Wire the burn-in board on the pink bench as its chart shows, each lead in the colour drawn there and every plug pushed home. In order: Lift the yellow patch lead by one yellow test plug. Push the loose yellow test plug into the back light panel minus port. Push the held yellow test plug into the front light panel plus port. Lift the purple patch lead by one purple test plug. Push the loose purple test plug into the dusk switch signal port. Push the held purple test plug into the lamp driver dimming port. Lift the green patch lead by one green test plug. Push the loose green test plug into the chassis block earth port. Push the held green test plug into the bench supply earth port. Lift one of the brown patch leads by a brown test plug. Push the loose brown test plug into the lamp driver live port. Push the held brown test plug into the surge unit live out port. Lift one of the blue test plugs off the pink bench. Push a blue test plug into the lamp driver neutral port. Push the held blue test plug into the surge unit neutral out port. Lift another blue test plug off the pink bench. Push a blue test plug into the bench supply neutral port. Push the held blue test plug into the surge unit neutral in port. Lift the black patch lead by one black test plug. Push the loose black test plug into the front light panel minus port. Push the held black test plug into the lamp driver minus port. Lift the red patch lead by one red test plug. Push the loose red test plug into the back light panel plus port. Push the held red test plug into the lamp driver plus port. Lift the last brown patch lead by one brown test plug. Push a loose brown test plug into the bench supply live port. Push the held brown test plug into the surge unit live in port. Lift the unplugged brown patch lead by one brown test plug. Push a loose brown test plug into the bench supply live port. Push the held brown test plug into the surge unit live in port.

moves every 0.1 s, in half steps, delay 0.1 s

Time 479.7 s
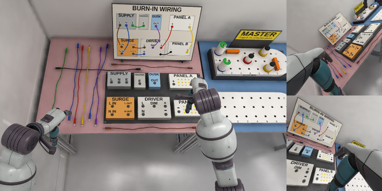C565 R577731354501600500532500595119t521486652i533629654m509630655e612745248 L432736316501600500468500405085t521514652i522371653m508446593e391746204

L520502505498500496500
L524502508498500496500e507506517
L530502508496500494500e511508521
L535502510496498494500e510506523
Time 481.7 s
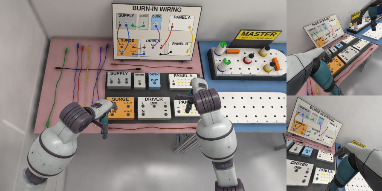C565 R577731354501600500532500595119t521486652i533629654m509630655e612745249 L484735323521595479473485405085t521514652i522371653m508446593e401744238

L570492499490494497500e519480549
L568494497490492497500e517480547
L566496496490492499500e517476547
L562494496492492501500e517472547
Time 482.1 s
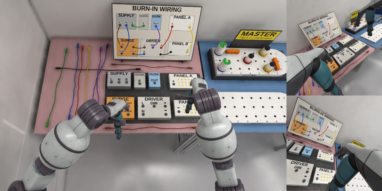C565 R577732354501600500532500595119t521486652i533629654m509630655e612745248 L499734322523593473477478405085t521514652i522371653m508446593e405740248

L561492494492492501500e515468547
L557498492492490501500e515470545
L553496492492490503500e515466545
L549496493492488505500e515462543
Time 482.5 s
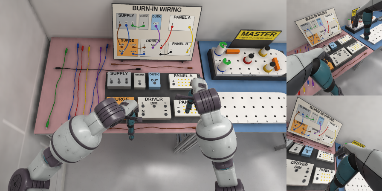C565 R577732354501600500532500595119t521486652i533629654m509630655e612745248 L511733321523592469484472405085t521514652i522371653m508446593e409734258

L547498493494488506500e513458541
L541502491494486506500e511458539
L535502490495486508500e510456537
L530500494495484508500e510454537
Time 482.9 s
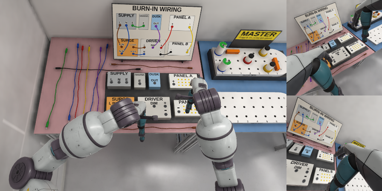C565 R577732354501600500532500595119t521486652i533629654m509630655e612745248 L520733319521592466494467406085t521514652i522371653m508446593e412726267

L526500496497484508500e510452533
L520504495497482510500e510452531
L516504495497482510500e508450529
L512504497497480510500e506450526
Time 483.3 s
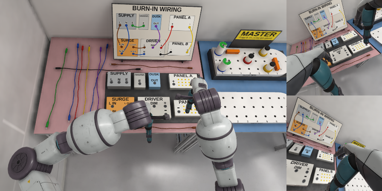C565 R577731354501600500532500595119t521486652i533629654m509630655e612745248 L524734318519592467508465407085t521514652i522371653m508446593e414717274

L506508498499480510500e506452524
L502504502501480510500e504450522
L498504502501480510500e503450520
L494504504503478510500e503450516
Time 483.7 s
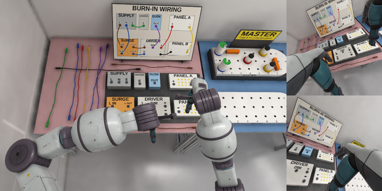C565 R577732354501600500532500595119t521486652i533629654m509630655e612745249 L526735318517594469523466409085t521514652i522371653m508446593e415706279

L488506503503478512500e503450514
L486504505505478512500e501450512
L484506505505478510500e501454510
L481504507505478510500e501456510
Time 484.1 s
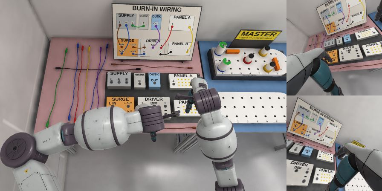C565 R577731354501600500532500595119t521486652i533629654m509630655e612745248 L523736319514596474540471413085t521514652i522371653m508446593e416696282

L477502508505480510500e499456508
L475502508505480510500e498456506
L473502508505480508500e498458502
L471500510507478509500e498460502
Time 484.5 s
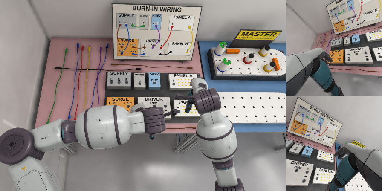C565 R577731354501600500532500595119t521486652i533629654m509630655e612745249 L518737321511597480555477419085t521514652i522371653m508446593e415687283

L469500510507480509500e498462500
L469502508507480509500e498464500
L471498508507482509500e498464500
L471498508507482509500e498468500
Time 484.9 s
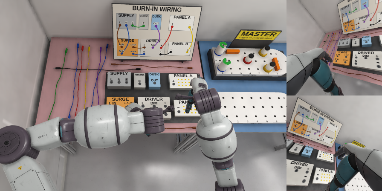C565 R577731354501600500532500595119t521486652i533629654m509630655e612745248 L512737323508599486567484427085t521514652i522371653m508446593e414680283

L471500508508484507500e498472498
L471498508508484507500e496472498
L474498506506486506500e498474498
L476498504506486506500e498478498
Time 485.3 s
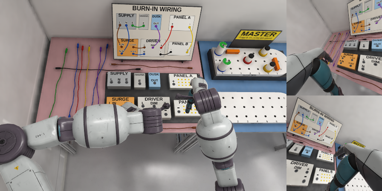C565 R577731354501600500532500595119t521486652i533629654m509630655e612745249 L506737325505600492576491435085t521514652i522371653m508446593e413673283

L478496506506488504500e496478496
L478498504506488504500e496480496
L478500504506490504500e500484498
L482496505506492504500e498484498
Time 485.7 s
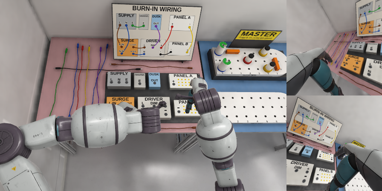C565 R577732354501600500532500595119t521486652i533629654m509630655e612745248 L501737326502600496581496442085t521514652i522371653m508446593e413669282

L484498503504492504500e498488498
L488498501502494502500e498490498
L490498501502496502500e498492498
L492500501502496502500e500496500
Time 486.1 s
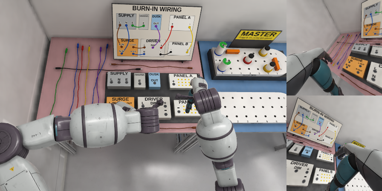C565 R577731354501600500532500595119t521486652i533629654m509630655e612745249 L498736327501600499584499446085t521514652i522371653m508446593e412666281

L496498502e500496500
hold
hold
hold
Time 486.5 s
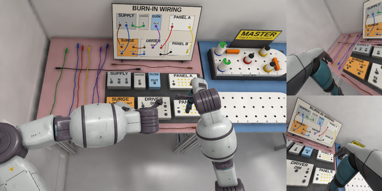C565 R577731354501600500532500595119t521486652i533629654m509630655e612745249 L497736327500600500585500447085t521514652i522371653m508446593e412666281

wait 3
R500498500
R502494500502498498500
R504488500504496496500e518490499
R508484501506496494500e532486500
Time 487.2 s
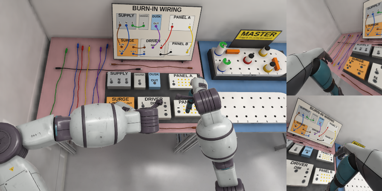C565 R577731354502600501531499595119t521486652i533629654m509630655e612745249 L497736327500600500585500447085t521514652i522371653m508446593e412666281

R510478499507494492500e540480501
R512478495509492491500e548480499
R512470495511488489500e556474498
R517468493511488489500e564468496
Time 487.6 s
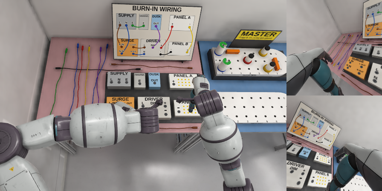C565 R579726354508599507526491596119t521486652i533629654m509630655e620741249 L497736327500600500585500447085t521514652i522371653m508446593e412666281

R517472489509486487500e571462495
R519474485509484485500e577458491
R521478481509484485500e581454485
R524482478507484484500e585448482
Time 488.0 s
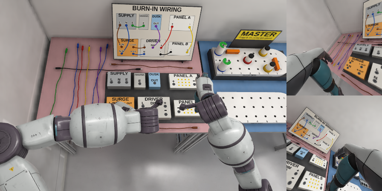C565 R583720352518597515514482597119t521486652i533629654m509630655e634734248 L497736327500600500585500447085t521514652i522371653m508446593e412666281

R526488474505482484500e588444478
R528496468503482484500e588442472
R533504462501482484500e587440466
R535508456497484486500e587436460
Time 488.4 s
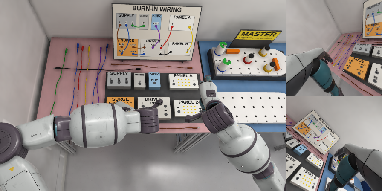C565 R589718346527594522500477597119t521486652i533629654m509630655e652723243 L497736327500600500585500447085t521514652i522371653m508446593e412666281

R539516453495484488500e583436456
R544522449493486489500e581438451
R546528445491486489500e576440447
R548530443489488491500e570442445
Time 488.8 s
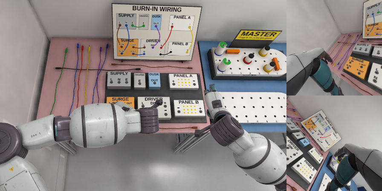C565 R597722336534591522488481597119t521486652i533629654m509630655e669710234 L497736327500600500585500447085t521514652i522371653m508446593e412666281

R548530441488490493500e564444442
R546532441488492495500e558448442
R544532441488494497500e552452443
R542530443488496499500e546456445
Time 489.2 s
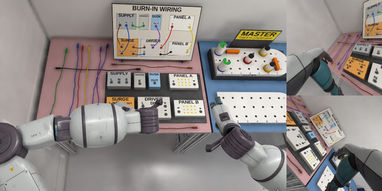C565 R607728324538591519480489597119t521486652i533629654m509630655e682699223 L497736327500600500585500447085t521514652i522371653m508446593e412665281

R540528445488498499500e540462449
R535524450488498499500e533468454
R529520456490498501500e527474460
R525518464492498501500e522478465
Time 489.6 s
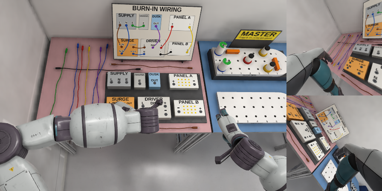C565 R614734313539591513478496597119t521486652i533629654m509630655e690691212 L497736327500600500585500447085t521514652i522371653m508446593e412665281

R518514469494500502500e516482473
R511508479494500502500e509488483
R507506488e505494490
hold
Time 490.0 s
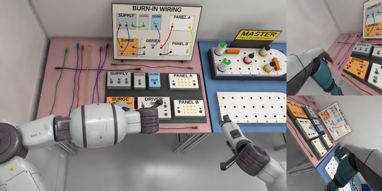C565 R618736307538592509477499597119t521486652i533629654m509630655e694688206 L497736327500600500585500447085t521514652i522371653m508446593e412665281

hold
R500498500
hold
hold
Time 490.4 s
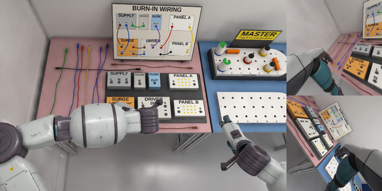C565 R618736307538592509477500597119t521486652i533629654m509630655e694687206 L497736327500600500585500447085t521514652i522371653m508446593e412666281

hold
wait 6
L504500502500502500500
L510500507e504508504
L513500509502504498500e504514504
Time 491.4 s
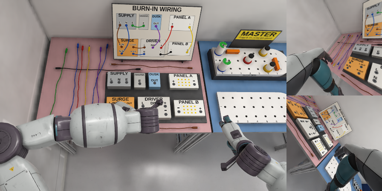C565 R618736307538592509477500597119t521486652i533629654m509630655e694687205 L497736327500600500584500446085t521514652i522371653m508446593e412665281

L517500509504506498500e506516506
L521502509504508498500e507516509
L525500512504508498500e511520511
L527498514504508498500e511522509
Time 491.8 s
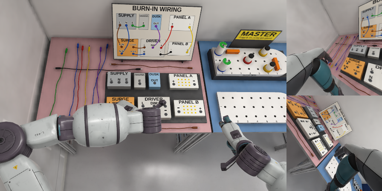C565 R618737307538592509477500597119t521486652i533629654m509630655e694688206 L501736330501600502582500443085t521514652i522371653m508446593e414669283

L531500514504508496500e513528511
L533500518504510496500e513530511
L535504518506510496500e517536513
L537500521506510496500e515538511
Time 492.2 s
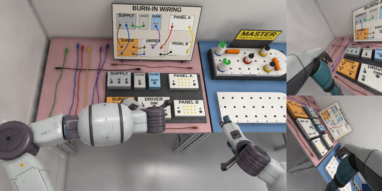C565 R618737307538592509477500597119t521486652i533629654m509630655e694688205 L508737333503600504578501438085t521514652i522371653m508446593e417674285

L539500519506510494500e515542509
L539502519506510494500e515546509
L539500519508510495500e516548507
L537502521508510495500e518552507
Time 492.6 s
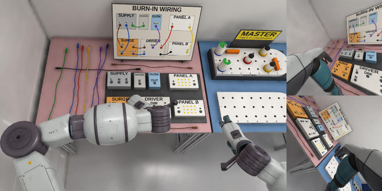C565 R618736307538592509477500597119t521486652i533629654m509630655e694687205 L516736337507599508574501432085t521514652i522371653m508446593e421682287

L535502522509510493500e516556503
L533506522507508492500e516562501
L529504522507506492500e518562499
L525504522506506494500e516562497
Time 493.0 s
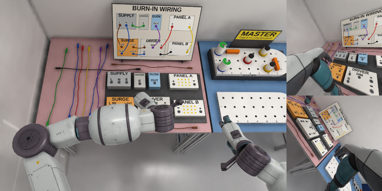C565 R618736307538592509477500597119t521486652i533629654m509630655e694688205 L523736342512599512569501428085t521514652i522371653m508446593e424693288

L521508521506504494500e517568493
L515508521509502493500e515570489
L508508523509500493500e511568485
L501514522506500494500e511570483
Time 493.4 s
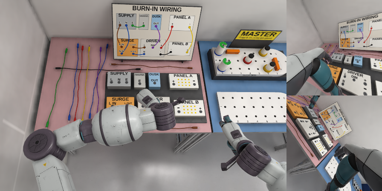C565 R618736307538592509477500597119t521486652i533629654m509630655e694687205 L527737346517597516568501426085t521514652i522371653m508446593e428706287

L494514524504498494500e511570481
L489518521504496496500e510570477
L483522521504494496500e510570473
L475522520504494496500e508566470
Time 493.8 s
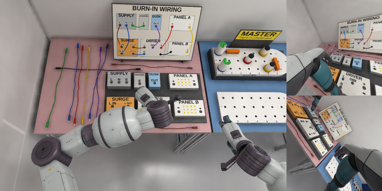C565 R618736307538592509477500597119t521486652i533629654m509630655e694688205 L526740351520596519569500427085t521514652i522371653m508446593e430720284

L469526518504492498500e506566468
L463530518502492500500e506564466
L459530515502490500500e506558464
L455530513500490500500e505556462
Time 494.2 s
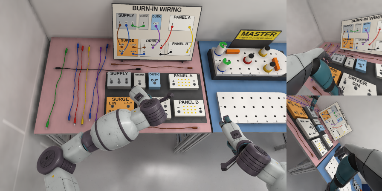C565 R618736307538592509477500597119t521486652i533629654m509630655e694688205 L519745355521596521572500431085t521514652i522371653m508446593e432734277

L451534511500490500500e503554462
L451534509500490502500e503550462
L449534507500488502500e500544464
L450532505500488502500e500540466
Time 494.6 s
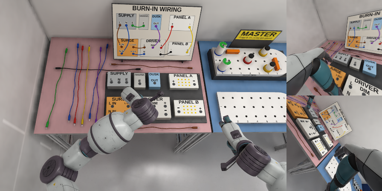C565 R618736307538592509477500597119t521486652i533629654m509630655e694688205 L510752357519596522577499436085t521514652i522371653m508446593e432745269

L450534501498490504500e500538466
L454532499498490504500e502534468
L456526499500490504500e500528470
L458526497498492504500e500524472
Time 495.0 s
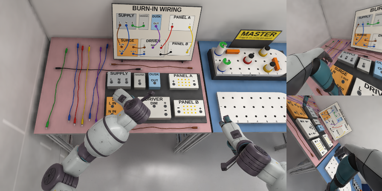C565 R618736307538592509477500597119t521486652i533629654m509630655e694687205 L499758358517596522581499442085t521514652i522371653m508446593e432752263

L464522496498494504500e500522476
L470516498498494502500e499516482
L476518496498494502500e499514484
L482512499e499510488
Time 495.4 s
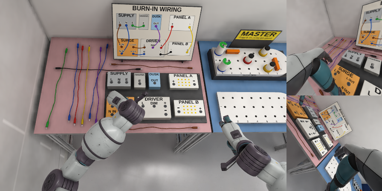C565 R618737307538592509477500597119t521486652i533629654m509630655e694687205 L492763357514597521584499446085t521514652i522371653m508446593e432757257

L488506499500498502500e501506492
L494506498e500504496
hold
L500500500
